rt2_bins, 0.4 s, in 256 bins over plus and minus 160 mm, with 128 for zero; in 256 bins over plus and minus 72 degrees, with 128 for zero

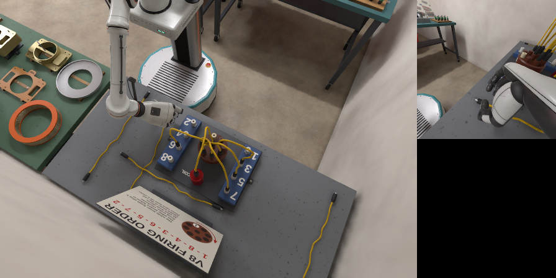R 534 356 47, -42 -12 -90, -28 96 0, 13, tips 24 42 155, 24 92 156, 9 61 105, -14 57 94, -31 55 85. Base. Camera 953 800 1129, -32 -18 -93, -47 88 -1

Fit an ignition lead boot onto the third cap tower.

0 129 127 110 128 128 125 230 128 128 128 128 128 128 128 128 128 128 128 128 128 128 128 128 128 128
